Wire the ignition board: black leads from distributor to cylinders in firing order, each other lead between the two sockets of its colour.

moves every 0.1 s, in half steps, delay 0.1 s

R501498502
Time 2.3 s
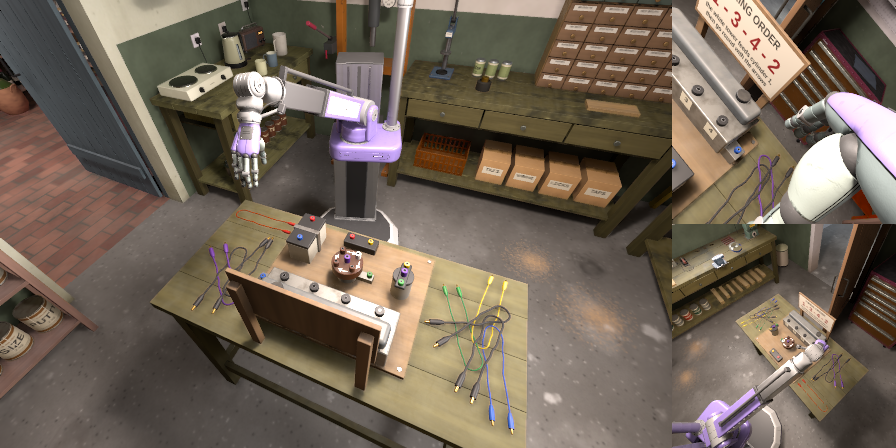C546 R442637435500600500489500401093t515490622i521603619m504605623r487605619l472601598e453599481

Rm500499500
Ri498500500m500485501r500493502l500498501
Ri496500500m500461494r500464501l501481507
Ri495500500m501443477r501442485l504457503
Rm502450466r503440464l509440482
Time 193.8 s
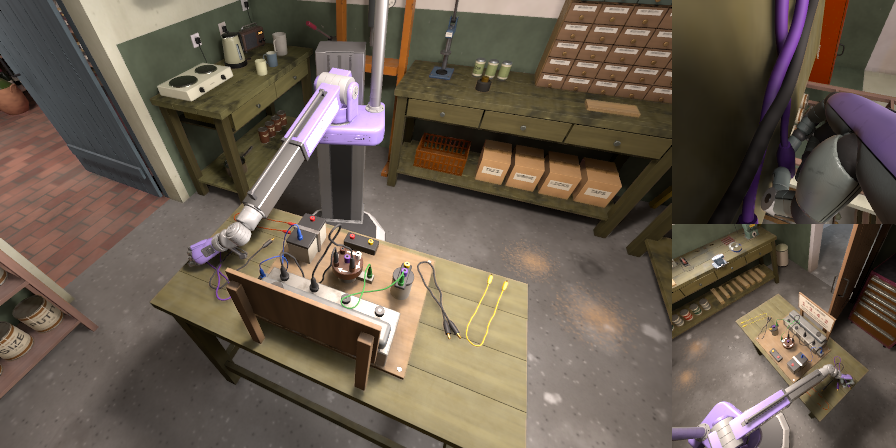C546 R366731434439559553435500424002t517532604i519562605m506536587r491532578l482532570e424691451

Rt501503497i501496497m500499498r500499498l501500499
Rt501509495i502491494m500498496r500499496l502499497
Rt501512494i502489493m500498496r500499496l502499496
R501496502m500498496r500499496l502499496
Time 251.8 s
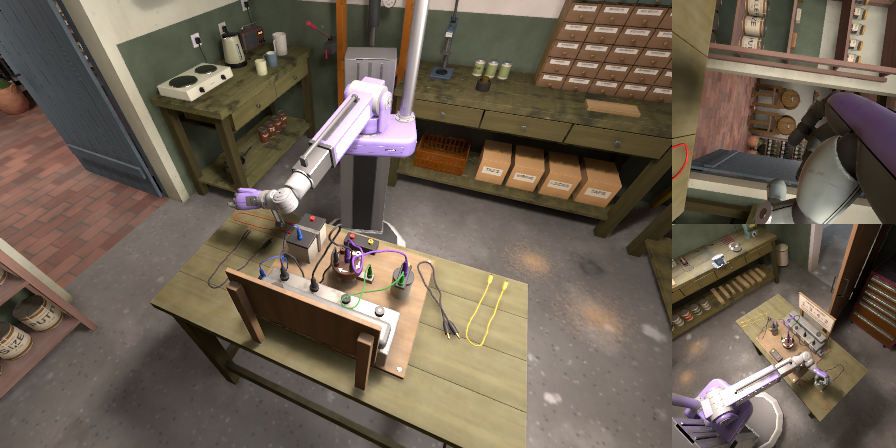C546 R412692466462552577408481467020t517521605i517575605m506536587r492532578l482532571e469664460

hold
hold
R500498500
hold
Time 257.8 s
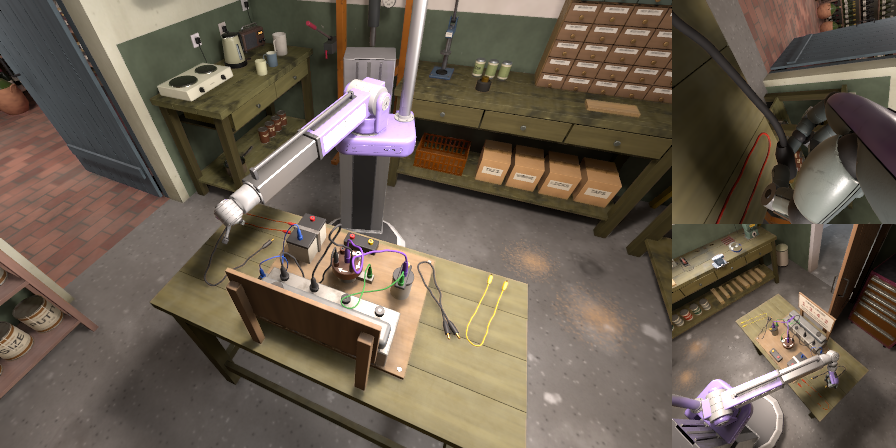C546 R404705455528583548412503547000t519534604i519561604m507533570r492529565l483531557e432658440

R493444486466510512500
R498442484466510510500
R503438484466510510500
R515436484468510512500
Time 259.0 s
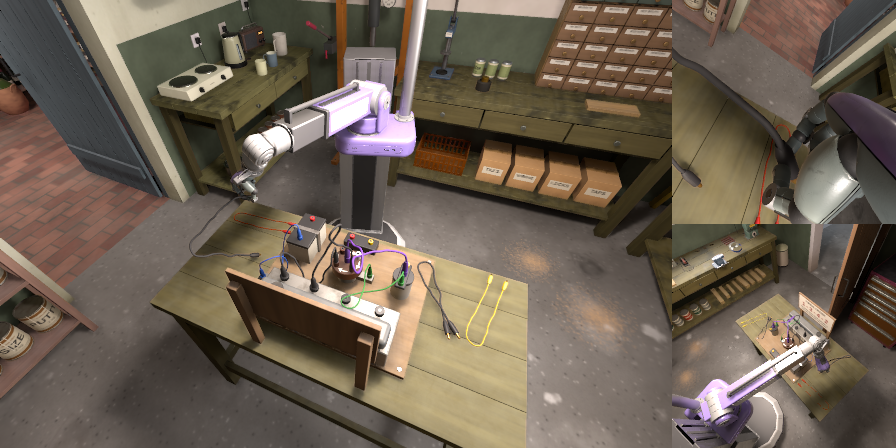C546 R428670441508599492418511557000t518534604i519560604m507533570r492528564l483531557e462620454

R602474488485520516500
R592480490483524517500
R581484489480524516500
R575488490480524514500
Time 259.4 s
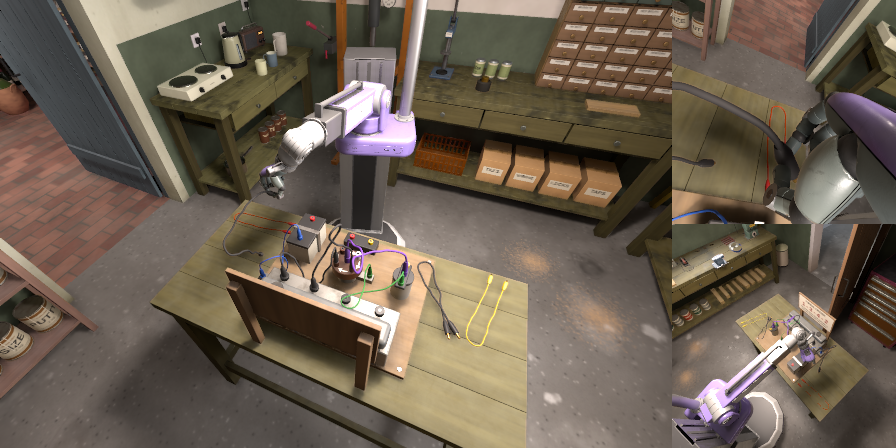C546 R449664438494598481426508567000t518534604i519560604m507533570r492528564l483531557e485618455

R569490492480526514500
R567492492478524515500
R571494489476522515500t501510494i502489494m500500499l501500500
R576500487476520517500t501508495i502490495
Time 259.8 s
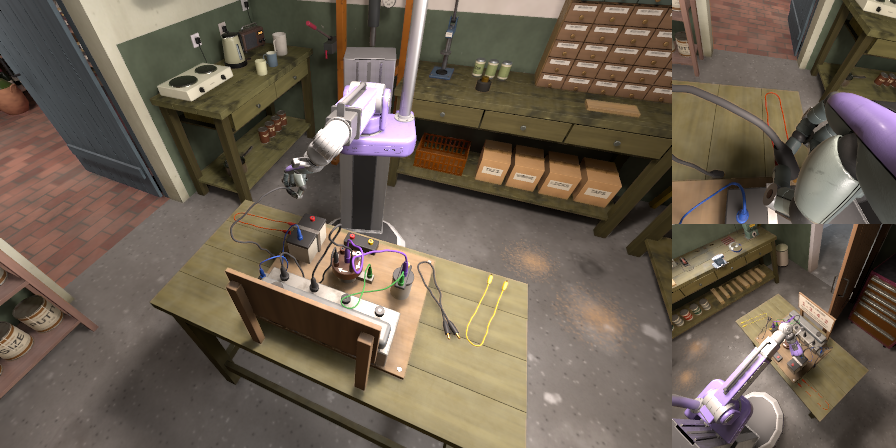C546 R465662435478592468438512578000t517535604i519560604m507533570r492528564l483531557e502618456

R584508486475516520500t501510494i502489494
R593520485476508522500t500508495i502490495
R596530482480498520500t500507495i502491495
R591542482486486520500t500506496i502492496
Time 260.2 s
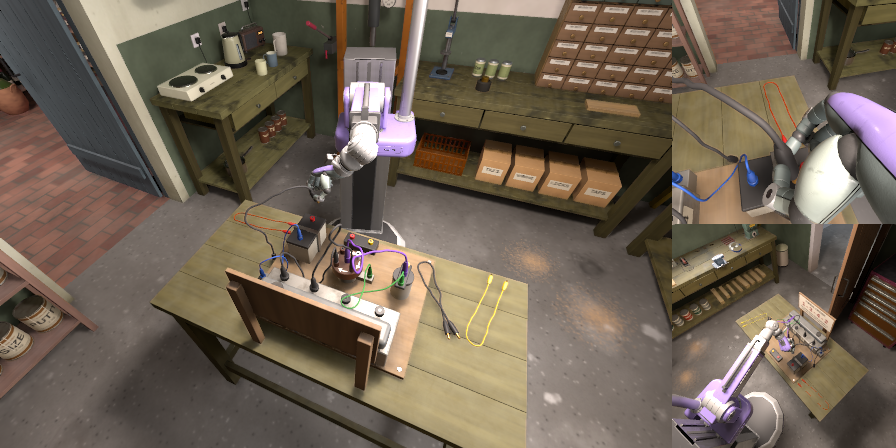C546 R482663432460581456445518582000t518535604i519560604m507533570r492528564l483531556e522624457

R582552481494476519500t500507495i502491495
R572556482501472519500t500508495i501489494
R566558482504468518500t501510494i502488493
R558558485506468517500t501511493i503487492
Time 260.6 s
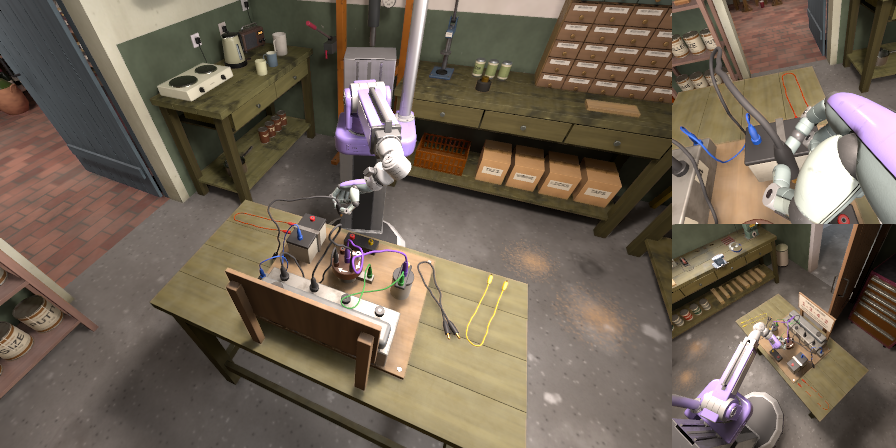C546 R501674427456571445431513572000t518535604i518560604m507533570r492528564l483531556e541638461

R552560485506470515500t501512493
R531556485503482508500
R506546487501492502500
R495526493
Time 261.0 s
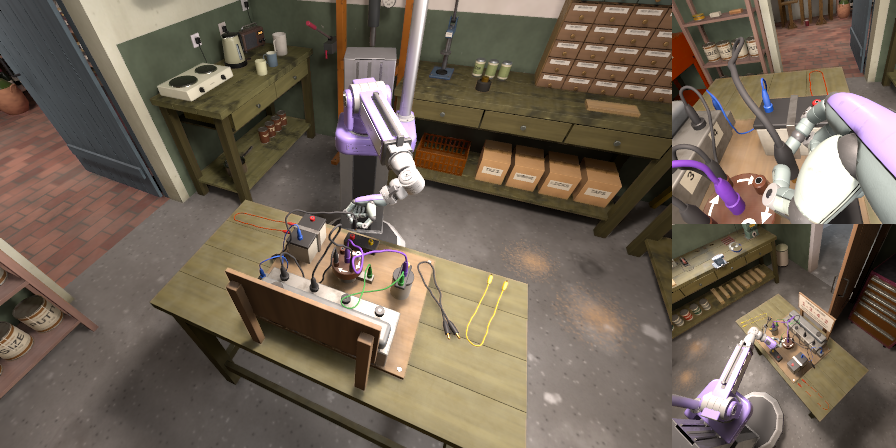C546 R512688422460568439418502557000t518535604i519560604m507533570r492528564l483531556e551654463

R496508499
Rt500510494i502489494
Rt500506496i501493497
Rt500505496i501494497
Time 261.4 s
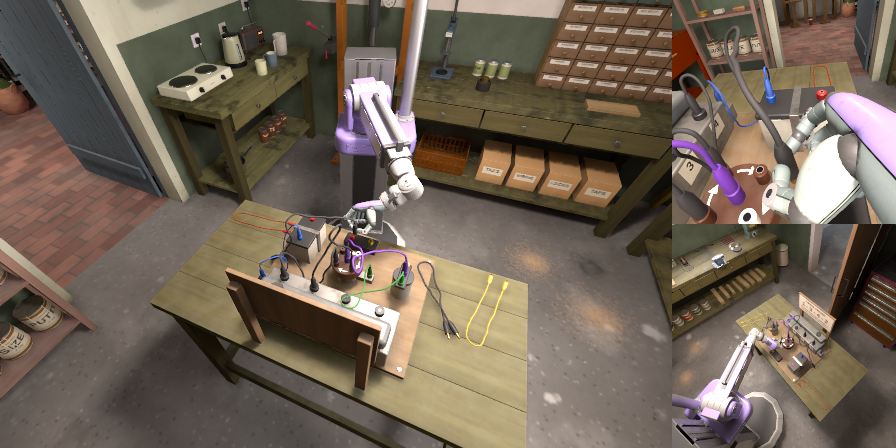C546 R512691422460568439417502556000t518534604i519560604m507533570r492528564l483531556e551655463

hold
R496496501
Rt499504497
hold
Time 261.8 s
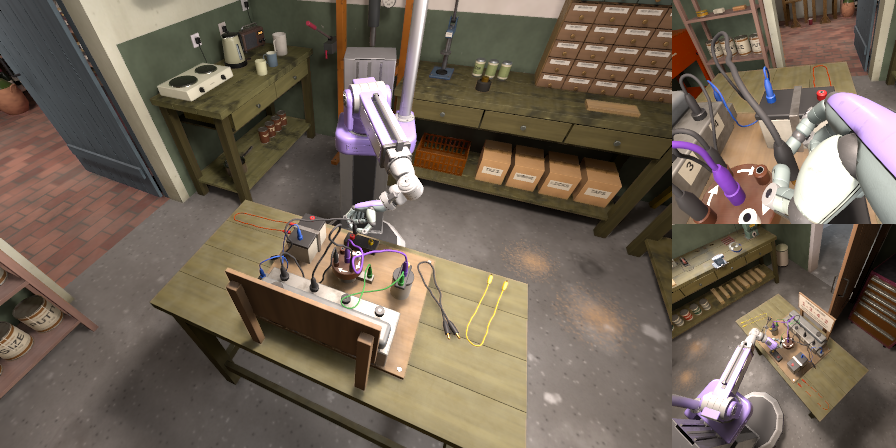C546 R511690422460569439417502556000t518535604i518561605m507533570r492528564l483531556e551654463

hold
hold
hold
hold
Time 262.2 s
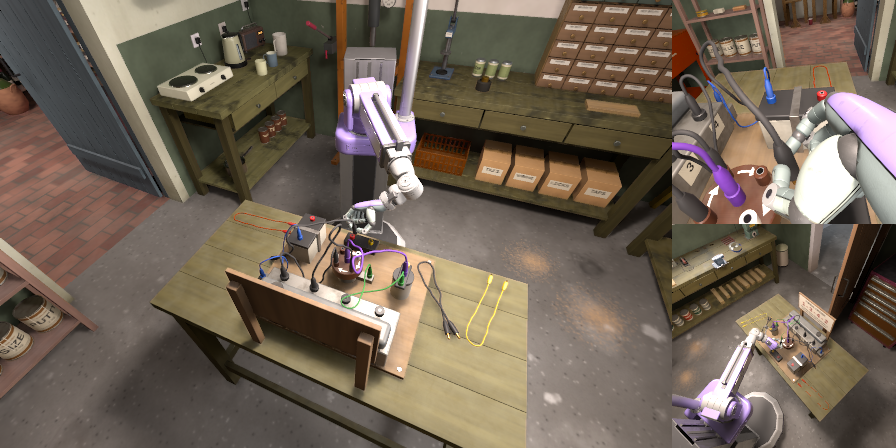C546 R511690422460569439417502556000t518534604i518561605m507533570r492528564l483531556e551654463

hold
hold
hold
hold
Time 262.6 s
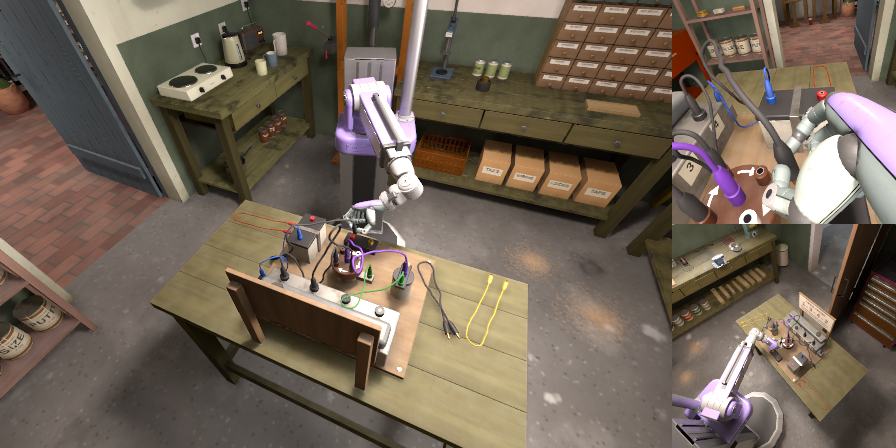C546 R511690422460569439417502556000t518534604i518561605m507533570r492528564l483531556e551654463

R486502492495498504500
R472504481491494510500
R459506470486490514500
R457510469484490514500t500505497i502492496
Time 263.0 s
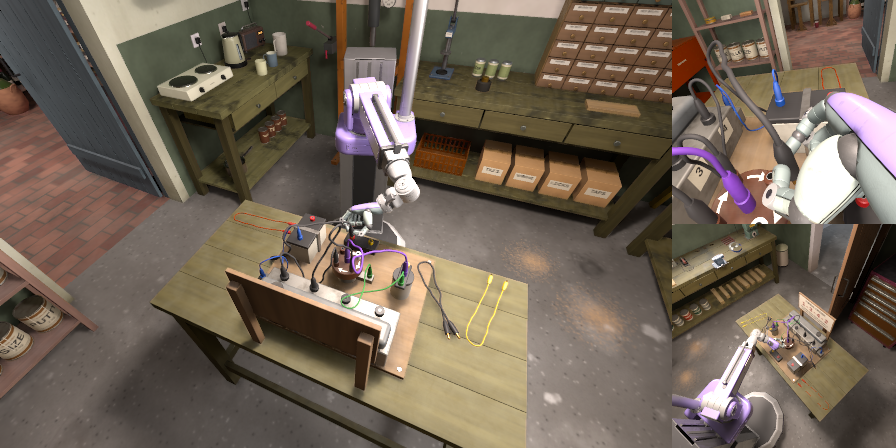C546 R507691418459564435415500553000t518534604i518561605m507533570r492528564l483531556e549656463

R465516474487492511500t500506496i502491495
R477520485492494507500t500508495i502489494
R489514493495496504500t500509495i502488493
Rt500508495i502490494
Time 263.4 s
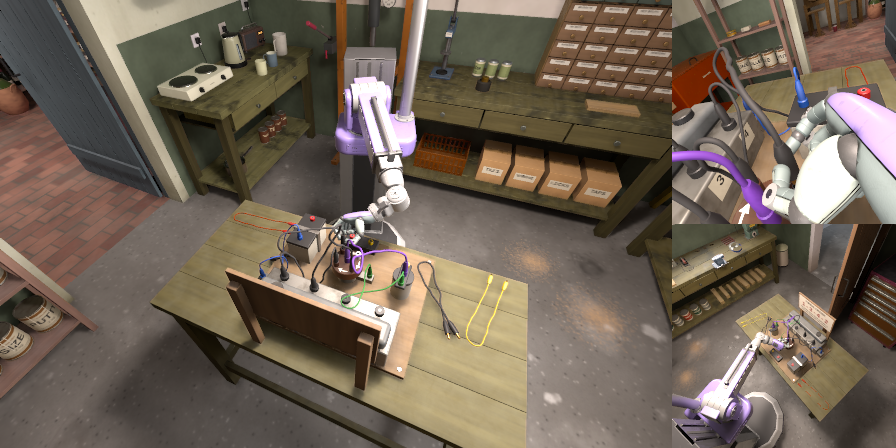C546 R501694413459555428413498549000t518534604i519560605m507533570r492528564l483531556e544664462

Rt499504497i501493496
R499498503
Rt500504497
R498500501501500496500
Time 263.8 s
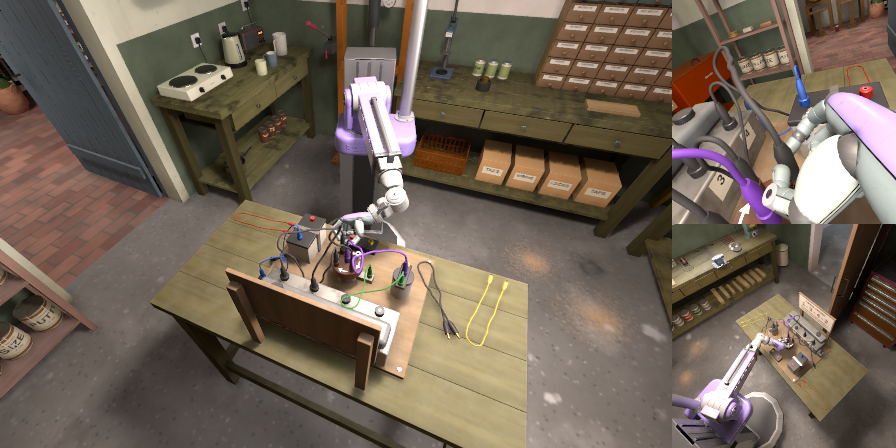C546 R501695413459555427412498548000t518534604i518560605m507533570r492528564l483531556e544665462

R498502501501500491500
R499504503
R499504503
R498508501
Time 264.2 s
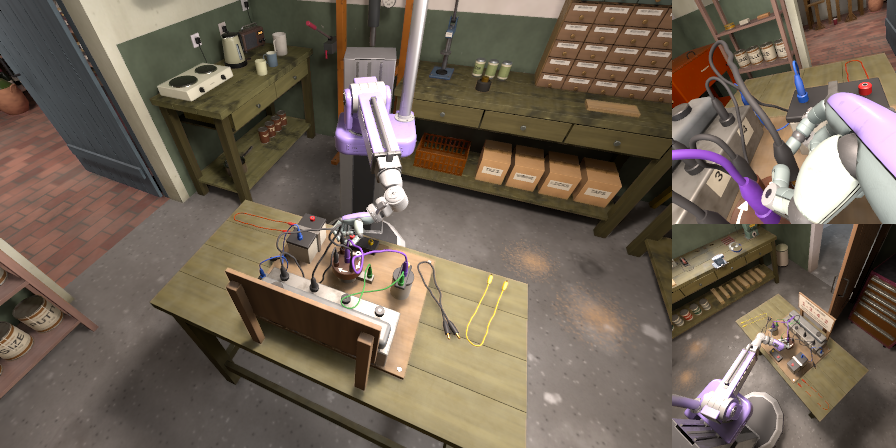C546 R501695413461557428413502548000t518534604i518560605m507533570r492528564l483531556e543664462

R498510501
hold
Rt499505497
Rt499506496i502491495
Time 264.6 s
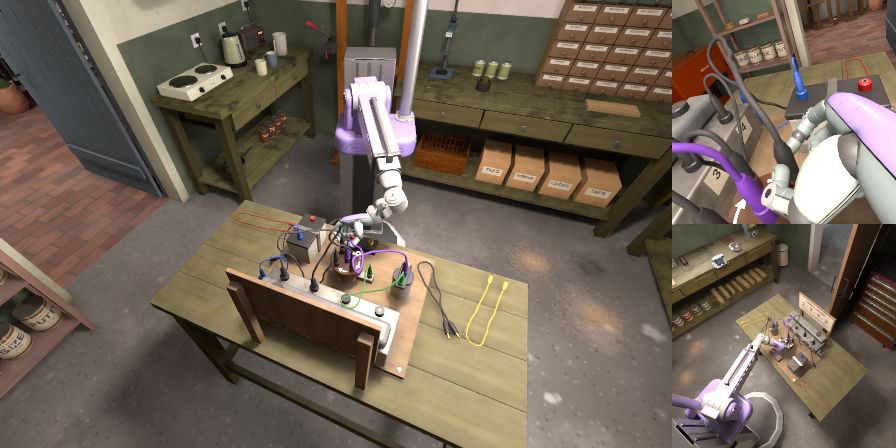C546 R501697413461557428412501548000t519534604i519560604m507533570r492528564l483531556e543665462

Rt499508495i502490494
Rt500511494i503487493
R498502501t500514492i503484490
R498506501i502485491
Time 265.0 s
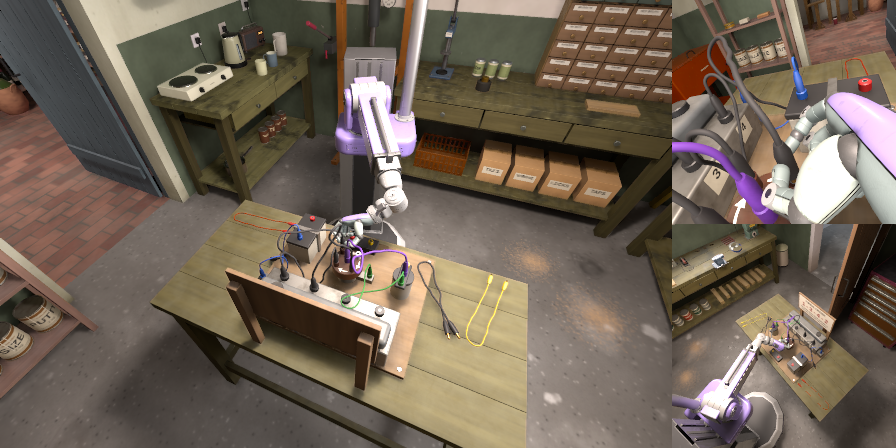C546 R501697413461557428412502548000t519534604i521560604m507533570r492528564l483531556e543665462

R498508501t500515491i500485490
R498512501t500516490i502484489
R497512499
R498512501
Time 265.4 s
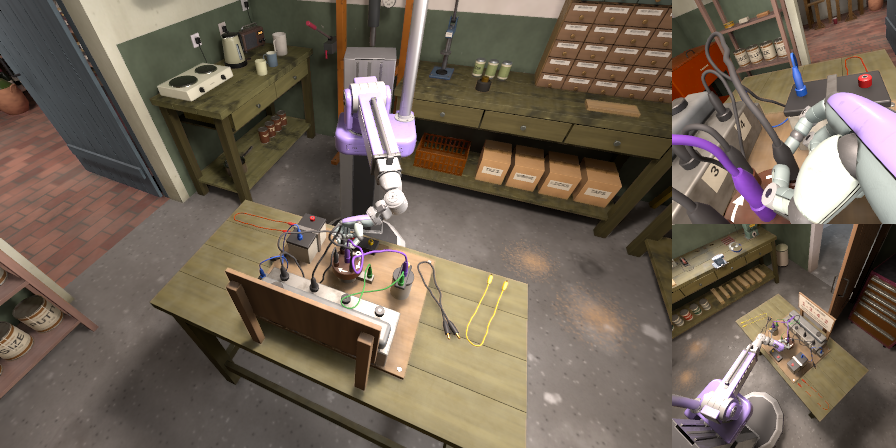C546 R501699413461557428413502548000t519535604i520559604m507533570r492528564l483531556e543666462

R498514501
R497518499
R497520497
R499516498
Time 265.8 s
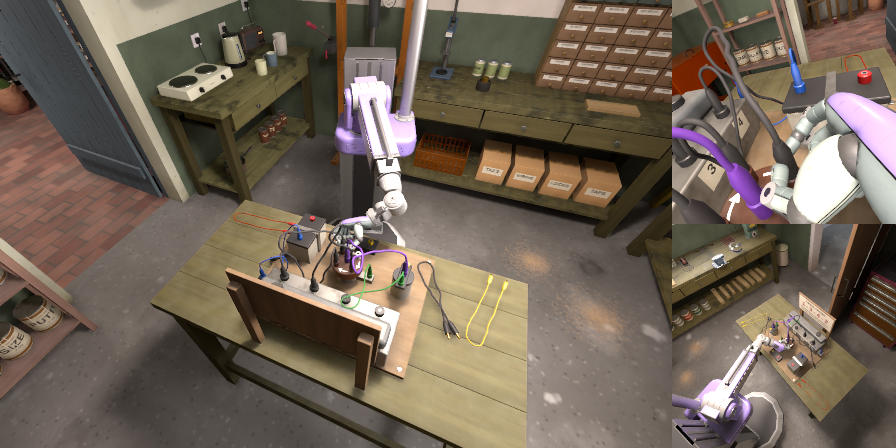C546 R501701413461557428413501548000t520534604i520559603m507533570r492528564l483531556e543668462

R499516498
hold
hold
R499504498
R498496501t499512494i502488493
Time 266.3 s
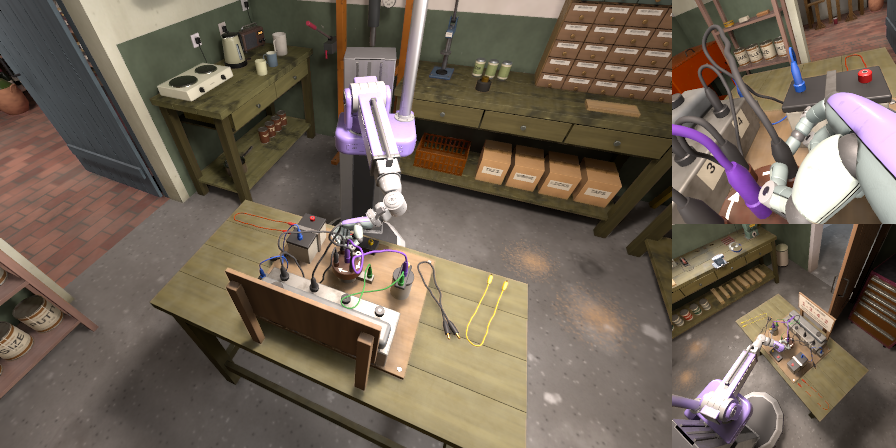C546 R501701413461557428412501548000t521535604i520559603m507533570r492528564l483531556e543668461

R498496501t500504498i500496498r500500499
Rt501500499i500500499r500500501l499500500
Rt502499499i501500499r499500500l499500500
Rt501499499i501500499r500500499l501500500
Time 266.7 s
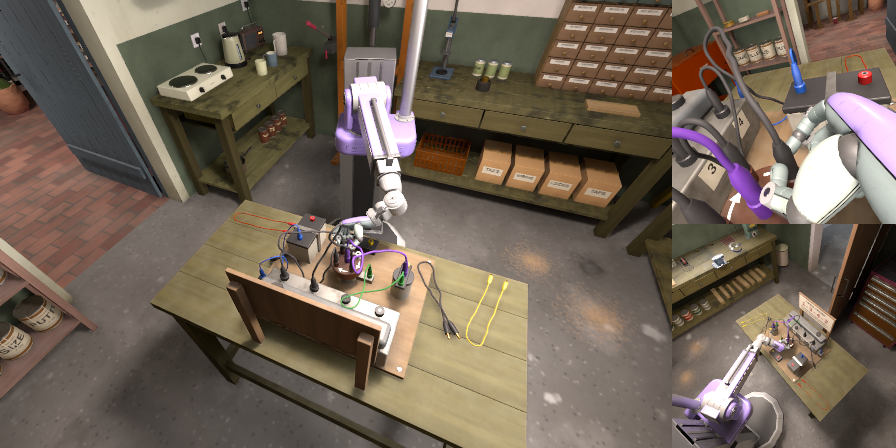C546 R501700413461557428412501548000t520534604i519561604m507533570r492528564l482531556e543668462

Rt501499499i501500500r500500499l501500500
Rt500497500i500502500
Rt499493501i499507501m500500505r500500503l500500502
Rt497493502i498508502m500501511r500501506l500500508
Rt497497500i498504502m500502511l500500510
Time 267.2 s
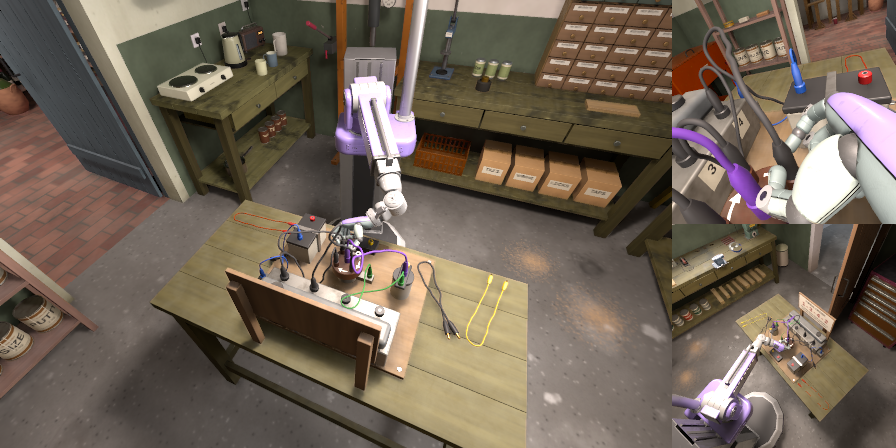C546 R501700413461557428412501548004t521530604i519564604m507533571r492528565l483531556e543668462

R501496504i499501501m500503510r499502509l500500508
R508490516t498497499i499503500m499503507l500501506
R515478529t499494501i499507500m500501503r499502504l500502506
R517456524t499495501i499506500m500501502r500501503l500501502
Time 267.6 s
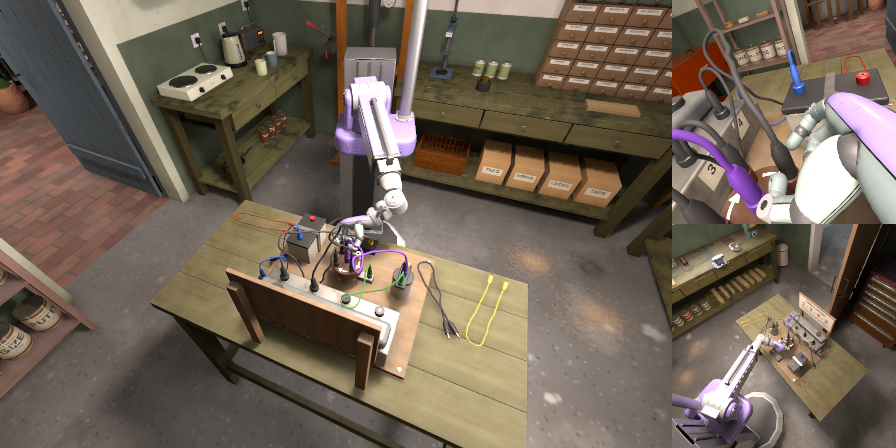C546 R502699414461557428412501548012t518526604i517569605m507535584r491530575l482531566e544667463

R516436509l500501502
R511422483m500501502
R505416460l500500502
R502416452
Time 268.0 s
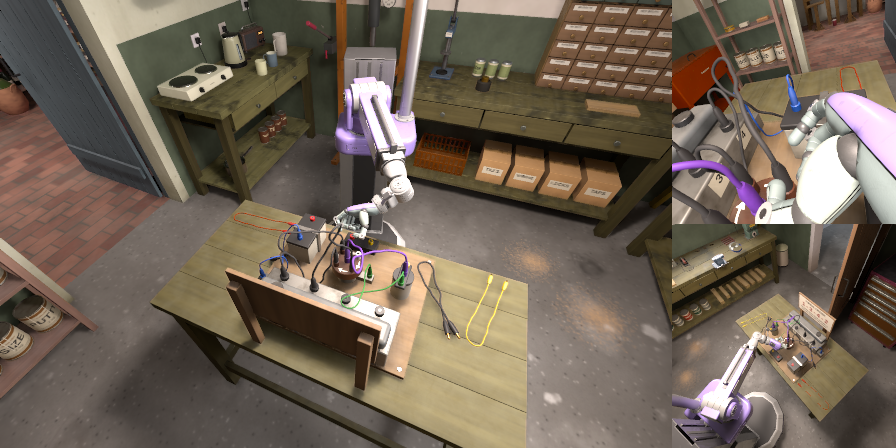C546 R505687416461557428412502548020t517521605i517575605m507536586r491531578l482532569e546657465

R501422455
R498438467
R497454475
R498474488
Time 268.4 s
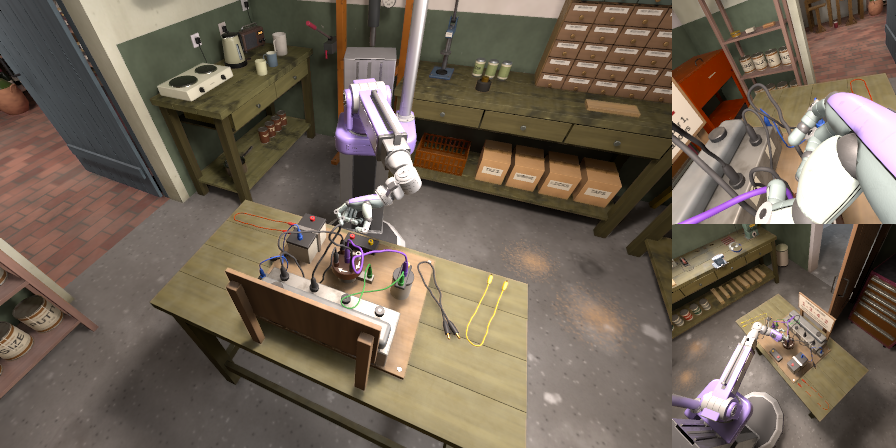C546 R506671407461557428413502548020t517521605i517575605m507537587r491531578l481532570e547644456

hold
hold
hold
hold
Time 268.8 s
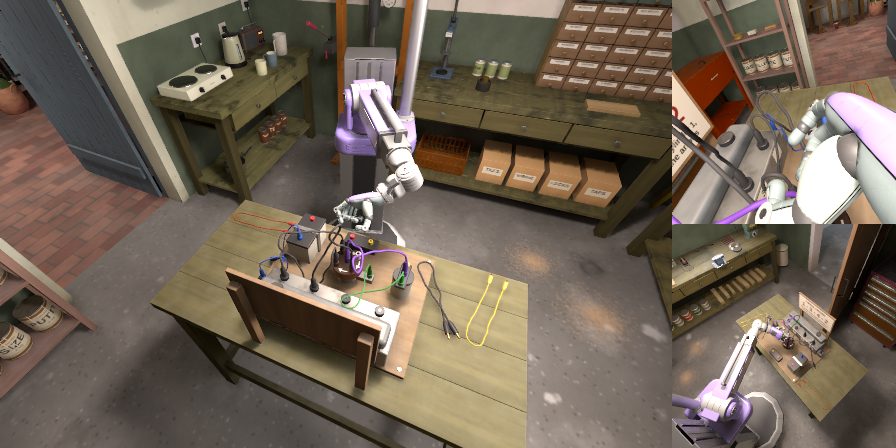C546 R506667405461557428413502548020t517521605i517575605m507537587r491531578l481532570e547641454

hold
B500494500
B500483500
B500470500
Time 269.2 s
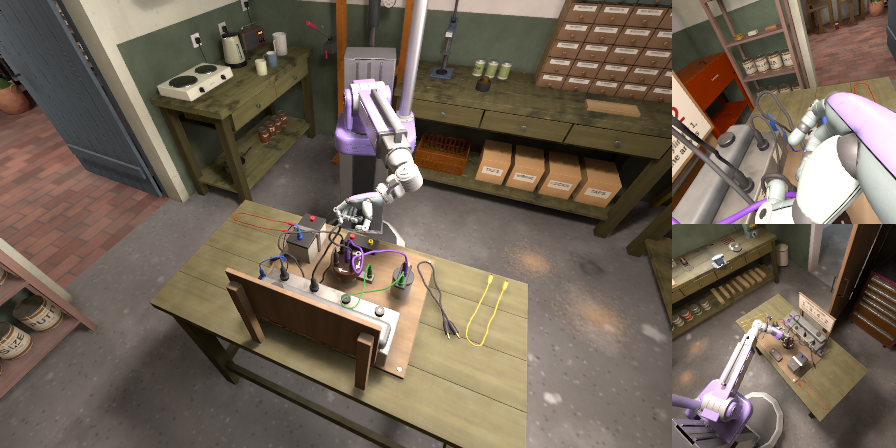C546 R505667405461557428412501548020t517521605i517575605m507537587r491531578l481532570e546641454

B500459500
B500450500
B500444499
B500440499
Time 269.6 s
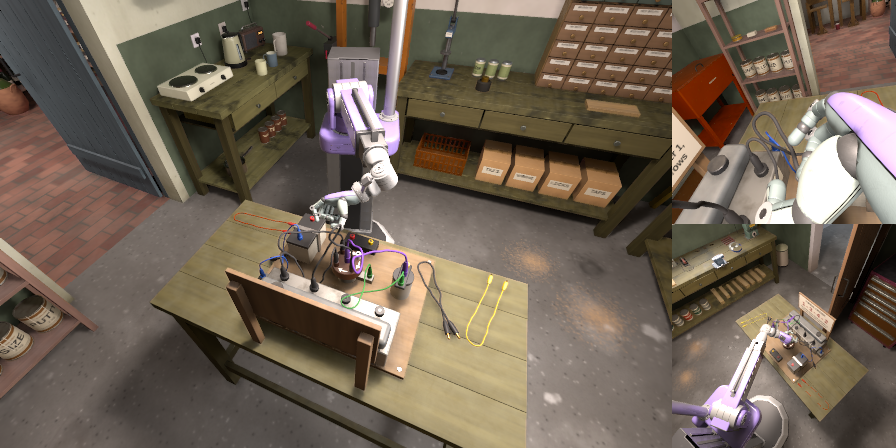C546 R485667408461557428413502548020t517521605i517575605m507537587r491531578l481532570e529641457

B500436500
B500436500
B499440499
B499445499
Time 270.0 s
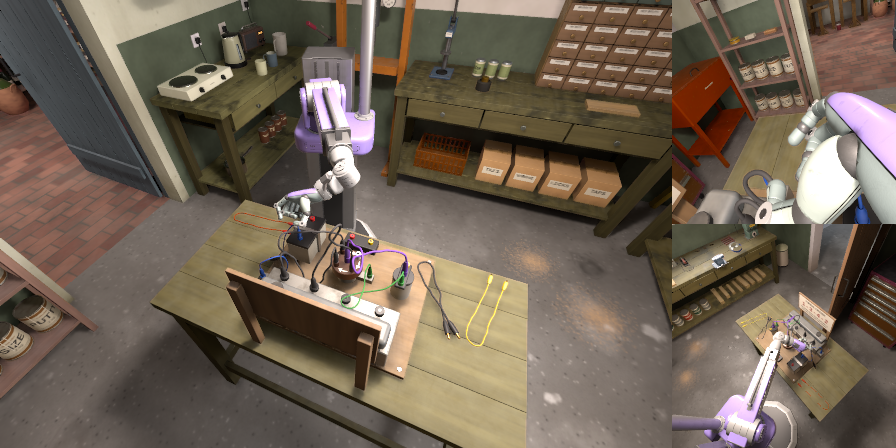C546 R457667411461557428413502549020t517521605i517575605m507537587r491531578l481532570e502641460

B500453500
B500462500
B500472500
B500483500
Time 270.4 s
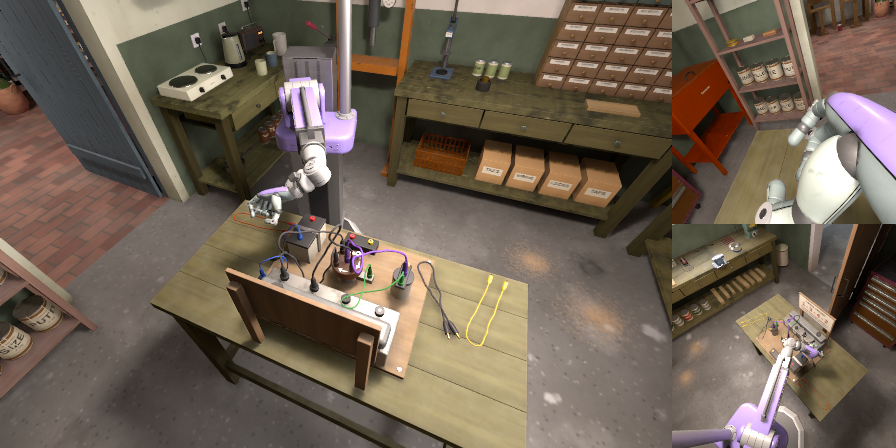C546 R438668414461557428413502549020t517521605i517575605m507537587r491531578l481532570e481641463

hold
hold
hold
hold
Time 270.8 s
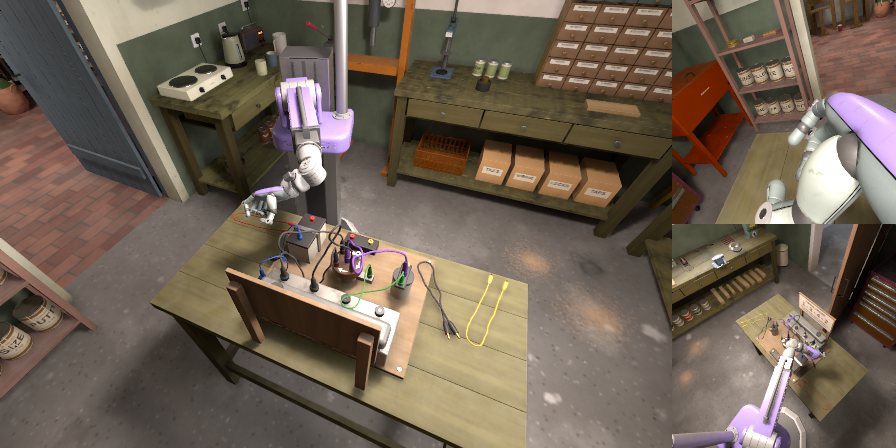C546 R436667414461557428413501549020t517521605i517575605m507537587r491531578l481532570e477641464

hold
R497502497501492502500t500502499i500497500
R495506491502484506500t501505499i501495500
R493512486504476511500i501495500
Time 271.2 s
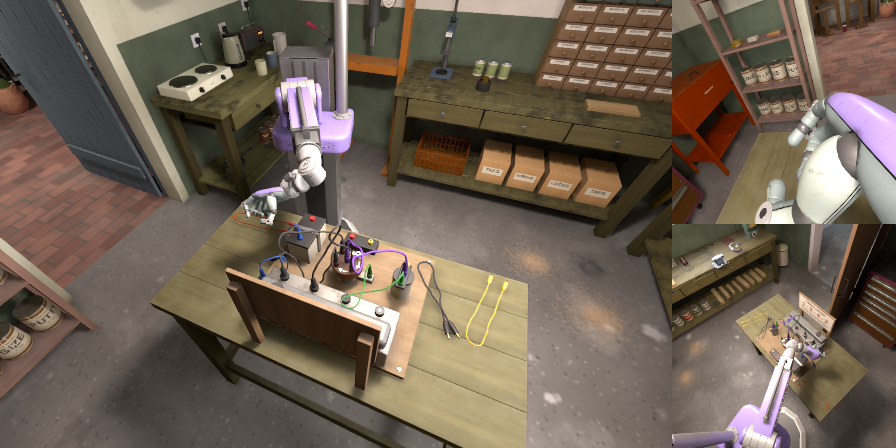C546 R435668413463557426411500545019t517522605i517574605m507537587r491531578l481532570e476642464

R491516482505470513500t500501499i500498499
R489516481505468513500t500506498i501493497m500499497r500499497l501500498
R488516479506466515500t500500499i500499500m499500500r500500499l501501500
R490516478506466517500t500501500i500498500
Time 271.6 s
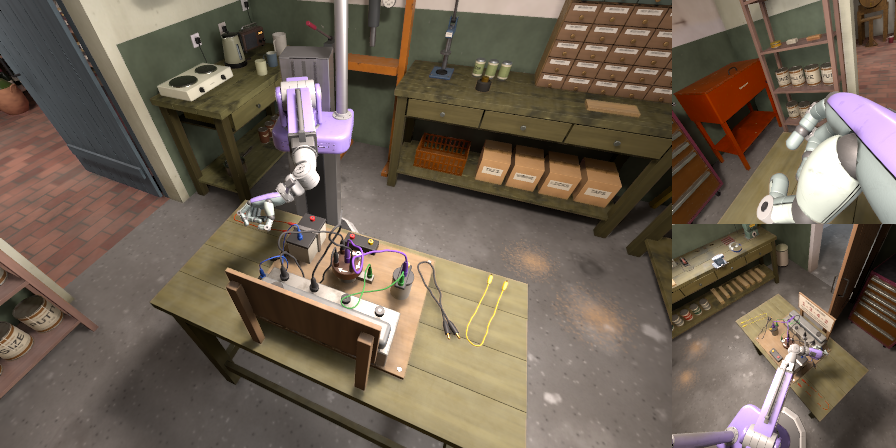C546 R434672409474557422404489524010t517527603i518568604m507536586r491531577l482532569e472647468

R489518481506466517500t500499501i499502501m500500501
R489518483506466517500i500501501l500500501
R487518483508466516500
R490516485507466514500
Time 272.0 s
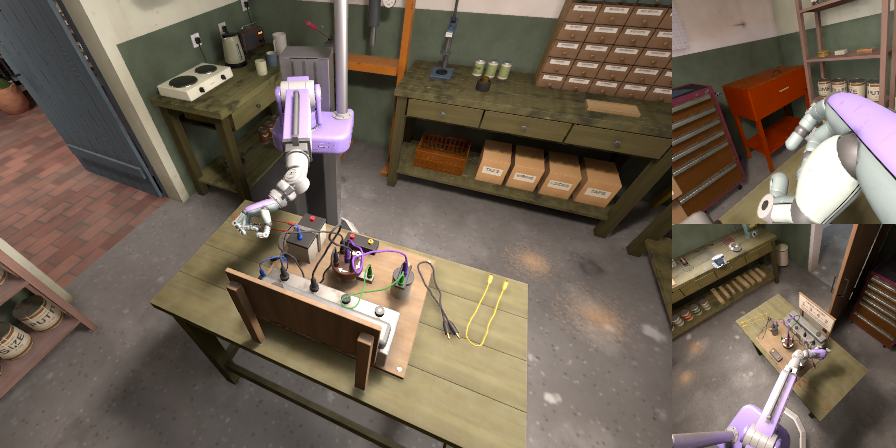C546 R433676404487558420403476499011t517527604i518569605m506536586r491531578l482532570e465652471

R489518487507466514500
R488518492507466514500
R488518492508466516500
R489518493506466517500
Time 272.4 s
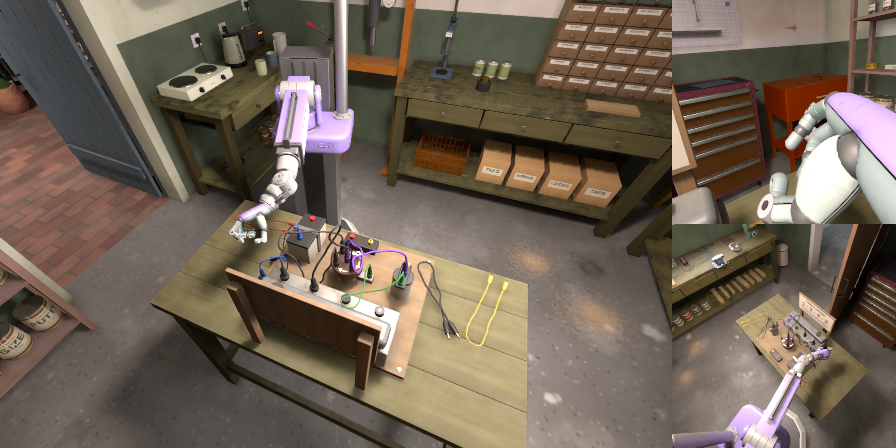C546 R431680401500563422410466473011t517527604i518569605m506536586r491531578l482532570e457656474

R490518495506466515500
R489518498504466516500
R489516500502466516500
R492514503500468517500
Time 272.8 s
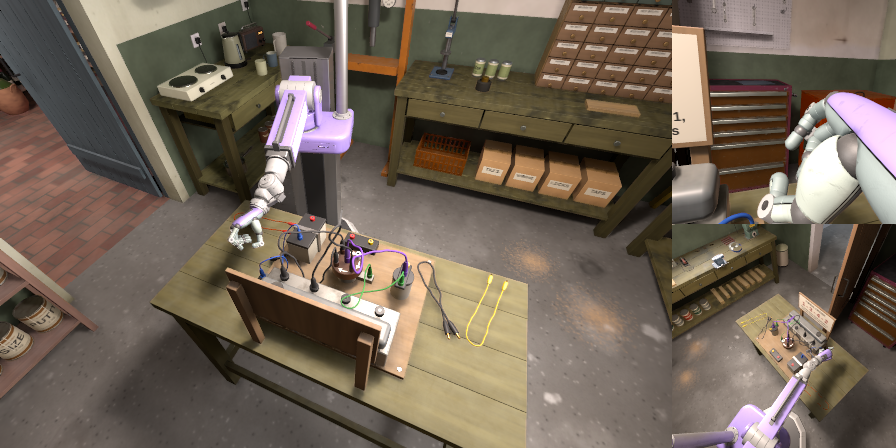C546 R429685400511566426425457450011t517527604i518569605m506536586r491531578l482532570e447660476

R492512503498468518500
R492512503496468518500
R493510505496468518500
R496510506494468519500
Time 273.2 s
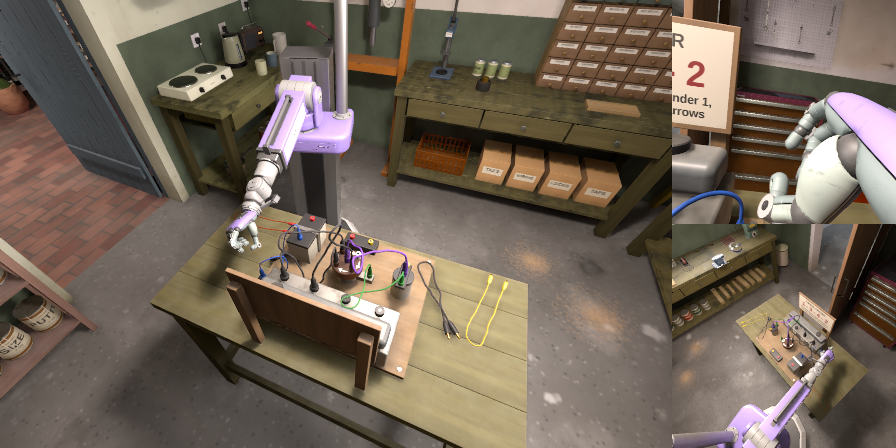C546 R428688400520567429446447435011t517526604i518569605m506536586r491531578l482532570e438664478

R496510506494468517500
R496508506494468517500
R496506506494468519500
R496506506492468518500
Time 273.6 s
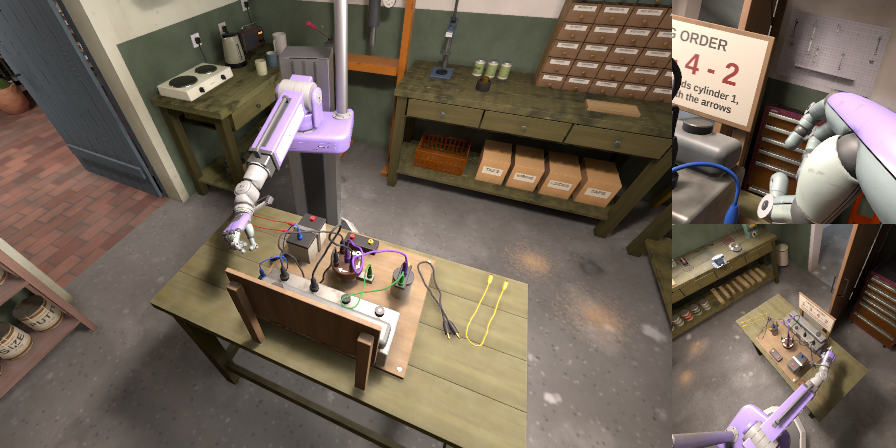C546 R428690401527568431471438427011t517526604i518569605m506536586r491531578l482532570e429668479

R496506508492468518500
R496506508492468518500
R498504507493466515500
R498504505493466515500
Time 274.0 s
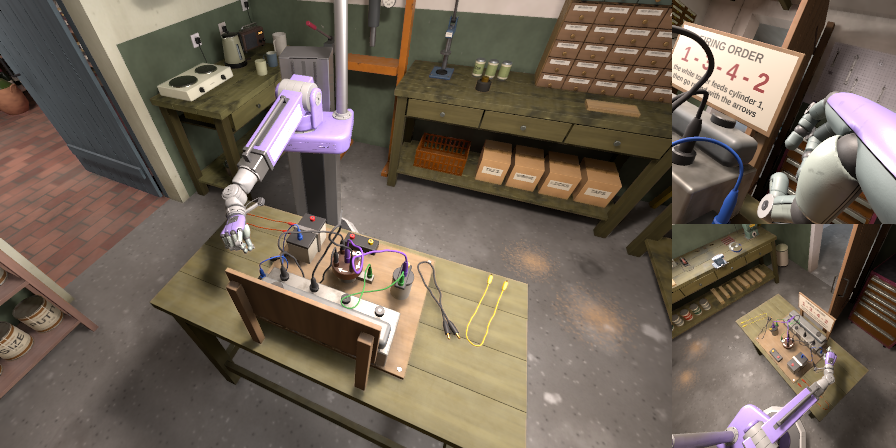C546 R428691403533568435498431428011t517526604i518569605m506536586r491531578l482532570e419670477

R496504508493466515500
R496504508493466515500
R498504507493466515500
R500504506492466514500
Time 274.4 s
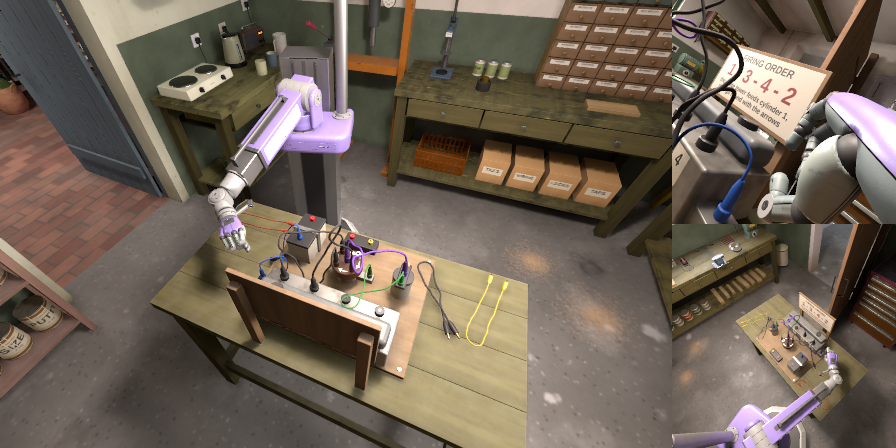C546 R428693404541569440525429434011t517526604i518569605m506536586r491531578l482532570e409671473

R498504507492466514500
R498504507493468515500
R501504508493468515500
R501504508493466515500
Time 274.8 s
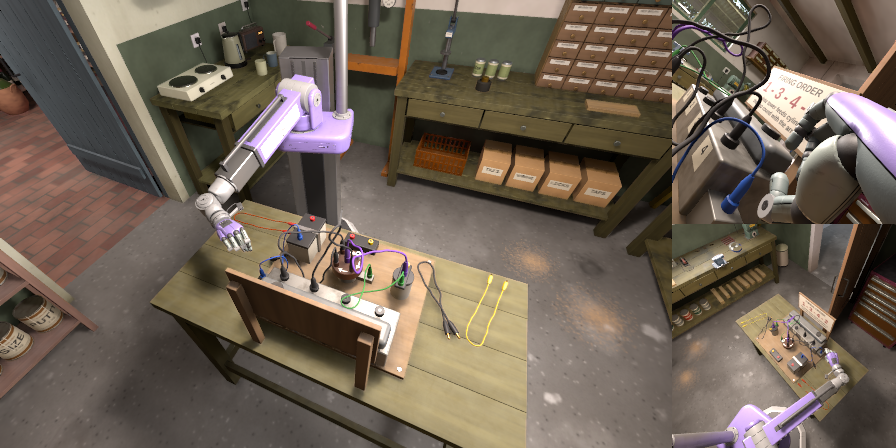C546 R428694406547571447548429448011t517526604i518569605m506536586r491531578l482532570e401672466

R501504508493466515500
R501506508495466517500
R502506510495466517500
R502506510493466515500
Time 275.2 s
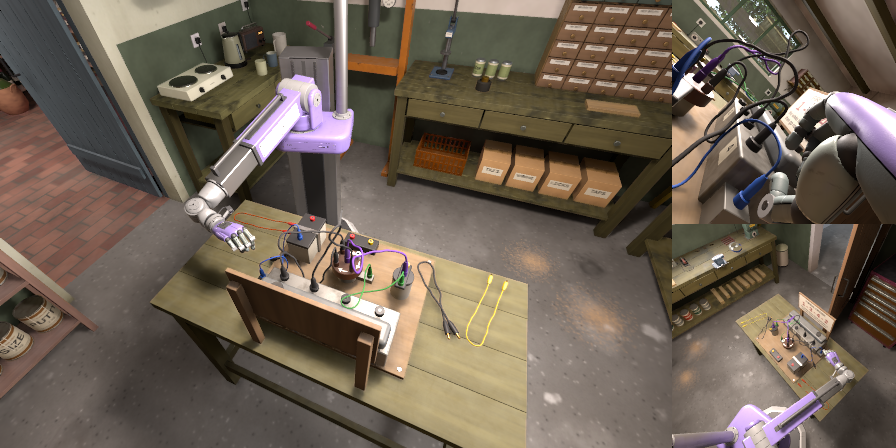C546 R428696408550575456568435466011t517526604i518569605m506536586r491531578l482532570e395671458

R503508509495466515500
R503508509495466517500
R504508511494466517500
R505510513494466517500
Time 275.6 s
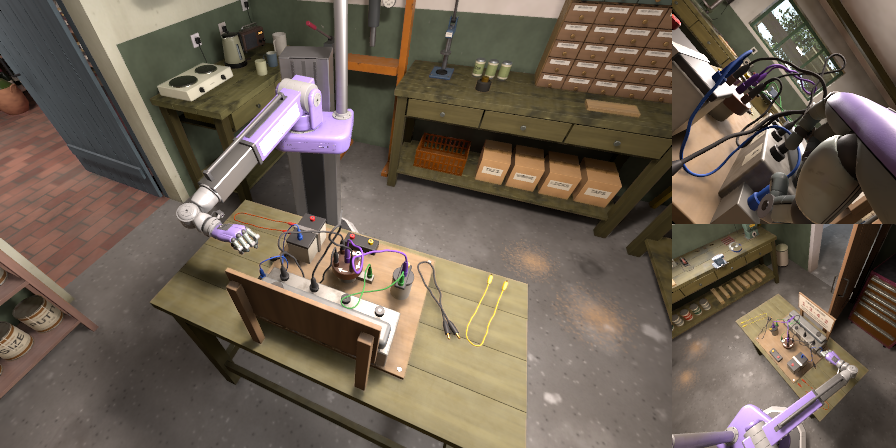C546 R429698410551579466581443488011t517526604i518569605m506536586r491531578l482532570e392669450

R505512513496468518500
R505512513496468518500
R507512512494468517500
R507514514494468519500
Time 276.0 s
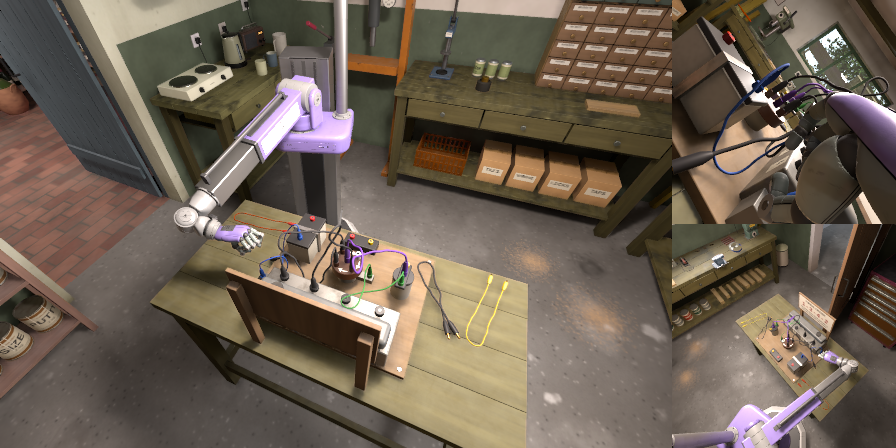C546 R430701413547584474588454511011t517526604i518569605m506536586r491531578l482532570e393666442

R508516516495470521500
R508516516492470520500
R511516517491470521500
R511518517491470522500
